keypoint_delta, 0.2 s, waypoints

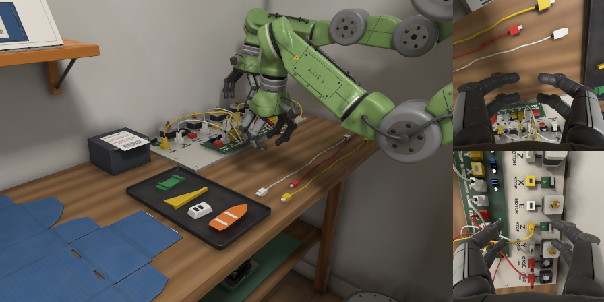R 52 322 1169, -19 97 -12, -76 -7 65, 78, tips 19 -47 147, 18 47 147, -18 49 146, -18 -49 146. L 103 327 776, -2 99 17, -88 7 -48, 26, tips 19 21 131, 18 -21 131, -18 -21 130, -18 21 131. Base. Camera 416, 1 41 91, 100 -1 0

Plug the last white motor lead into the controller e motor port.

R515459504514503521520504514t500501500i500500500m500499500r500501500 L500500500t500500499i500500500m500500500r500499500 B500500500
